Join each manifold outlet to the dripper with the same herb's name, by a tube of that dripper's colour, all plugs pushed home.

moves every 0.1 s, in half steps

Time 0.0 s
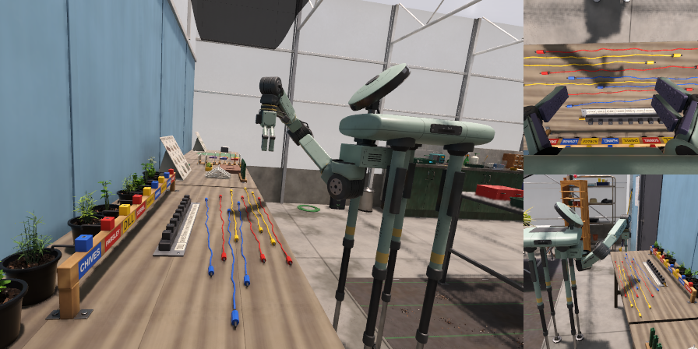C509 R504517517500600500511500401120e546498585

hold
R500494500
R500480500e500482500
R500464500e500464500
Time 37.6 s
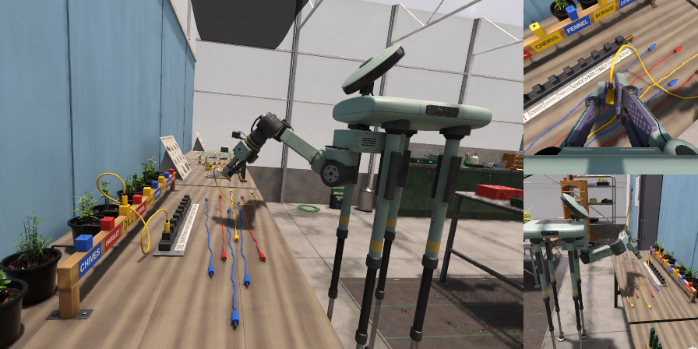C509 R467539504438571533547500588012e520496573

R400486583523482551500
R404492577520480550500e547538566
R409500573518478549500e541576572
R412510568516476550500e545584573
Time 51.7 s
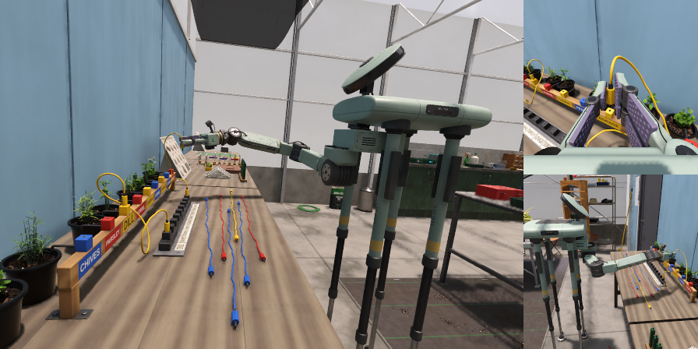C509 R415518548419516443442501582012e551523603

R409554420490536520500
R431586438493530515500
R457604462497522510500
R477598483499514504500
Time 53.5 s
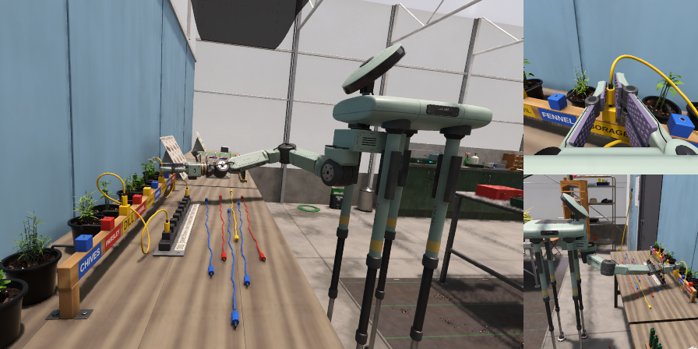C509 R399548534407502463463498593012e535526595

R497538499
R497540499
R497544499
R497548499
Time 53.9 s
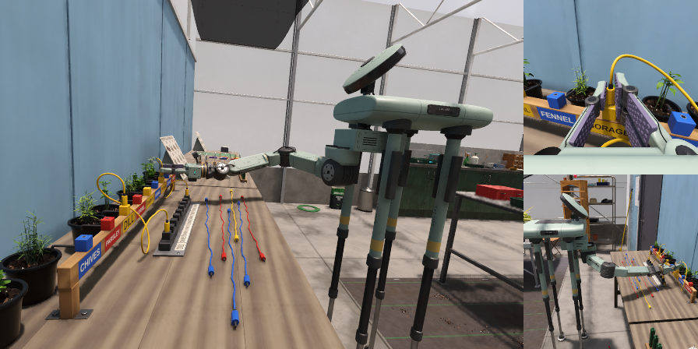C509 R399548534407499463463497593012e535530596

R497550499
hold
R497542499
hold
hold
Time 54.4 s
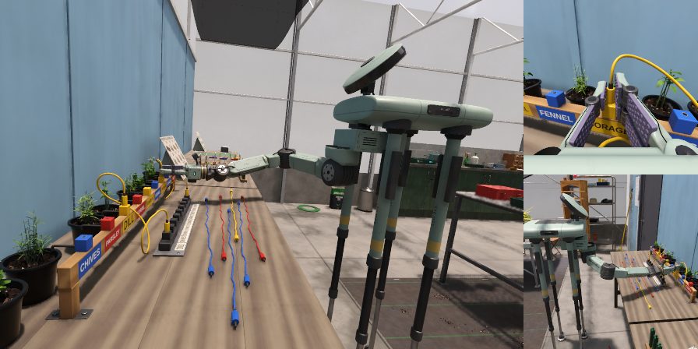C509 R399550534407499463463498593012e534532596

R499532498
R499520498
R499508498
R499496498
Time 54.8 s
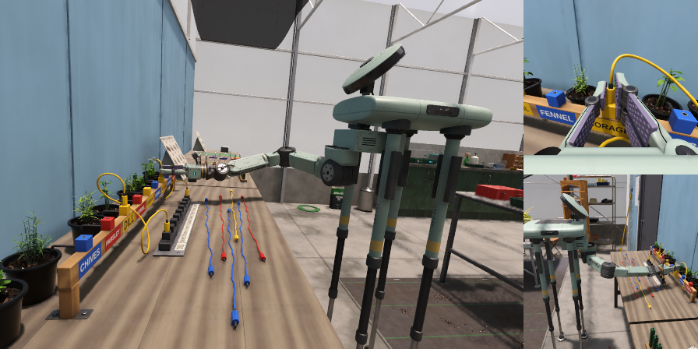C509 R399550534407501463463498593012e535529596

R499494498
R499494498501500497500
hold
hold
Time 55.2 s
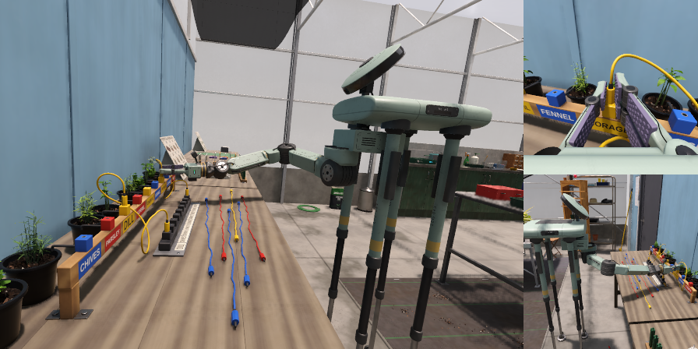C509 R399549534407504463463498593012e534525595

R500500500
hold
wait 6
R500500500500500500510
hold
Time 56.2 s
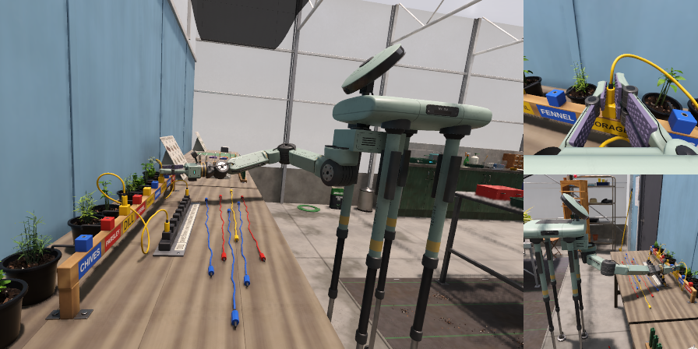C509 R399549534407504463463498593013e534525595

hold
hold
hold
hold
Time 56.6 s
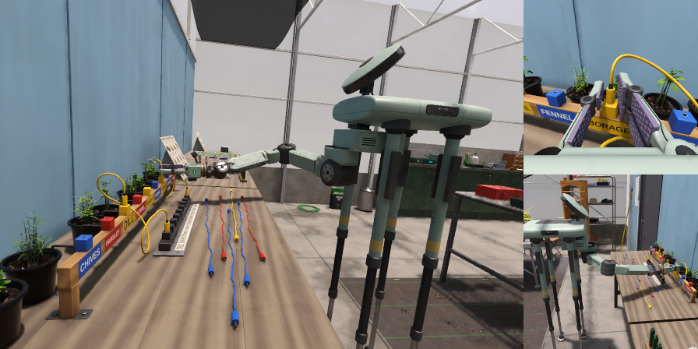C509 R399549534407504463463498593022e534525595

R522494509
R542484517
R541464513499502503497
R530444495498504505500
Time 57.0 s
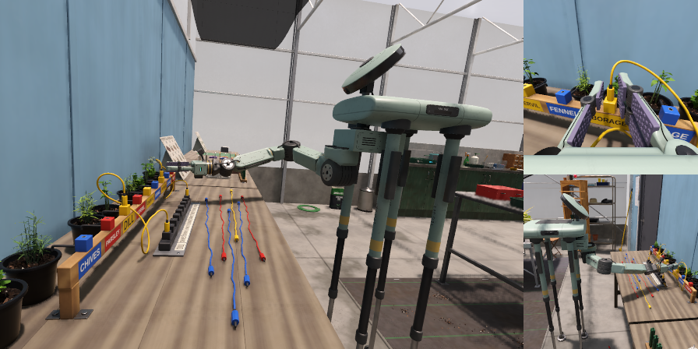C509 R405544536407502464464498593021e540521598

R533430461495512510497
R548428432494522513500e492396465
R561446404495530508500e474420458
R563474392497532499500e456466461
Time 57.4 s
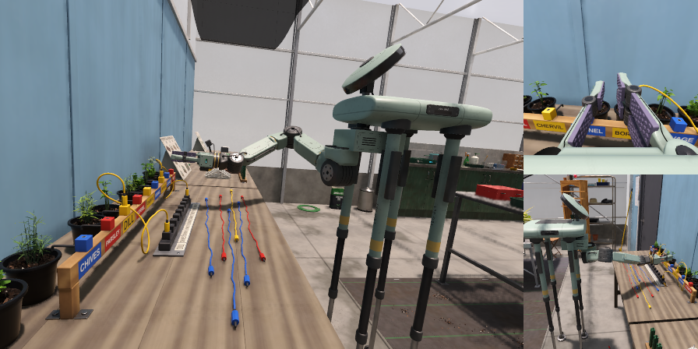C509 R415532521402496479479500598019e539504592

R562496384501530485500e438500459
R563504379502528476500e421524452
R566512376503526467500e403542437
R564516377503526463500e395522410
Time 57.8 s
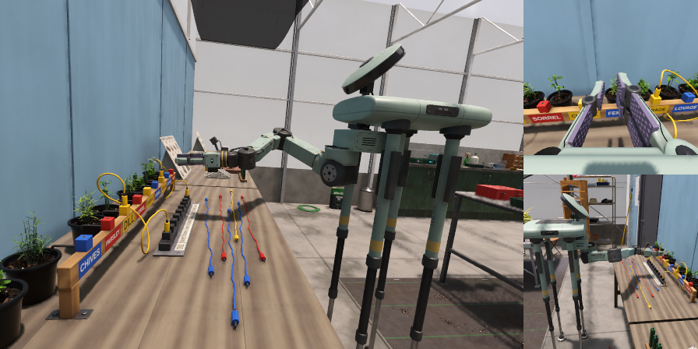C509 R427533497401513498498500600019e524507583

R561520380501526457500e398494382
R562520378498526454500e406478357
R562520382496528453500
R561522387493528451500e434488352
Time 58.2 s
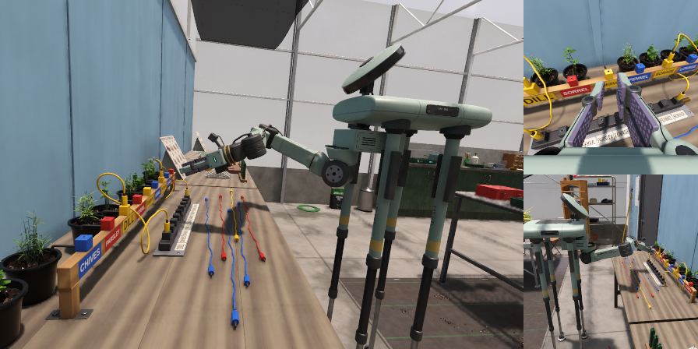C509 R438536476409540513515500599019e504505557

R555522393491528452500e453488358
R553520398489528453500e464498366
R554520402486528454500e473512372
R553522404484528455500e485508382
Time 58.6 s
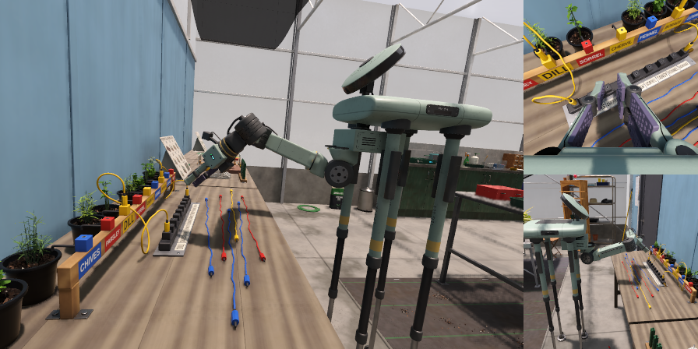C509 R449540455431568525534500594019e495504530

R548524408482530457500e497500391
R546522411481532460500e504494401
R546522415478534463500e508496410
R543522419477534466500e508508421
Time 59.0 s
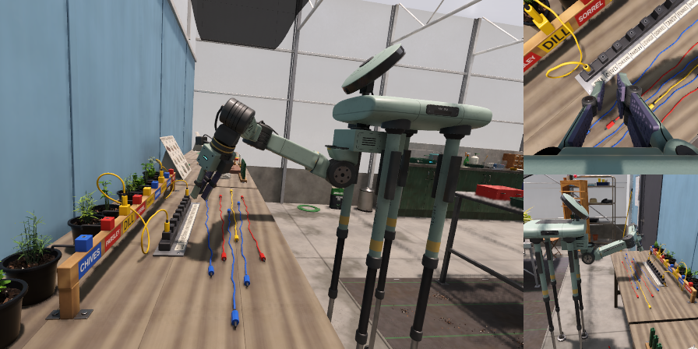C509 R458545436460588527555500584019e495504508

R541524419476536468500e509510431
R541526419475538471500e509512437
R540526422474540475500e507520449
R537530427473542478500e502532459
